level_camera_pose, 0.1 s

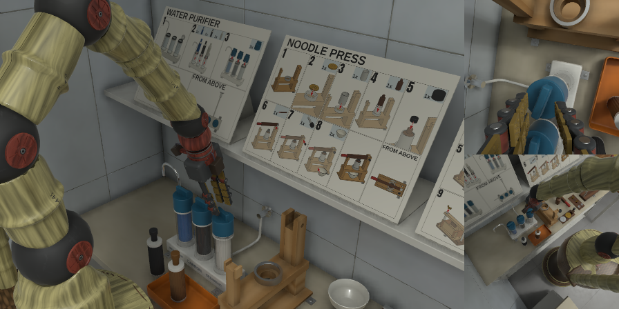R -40 721 1049, 21 96 20, -51 28 -81, 32. Camera 992, 0 48 88, 100 1 0
R490680512521596520449528419032

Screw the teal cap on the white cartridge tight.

R490681512521596519496521402032
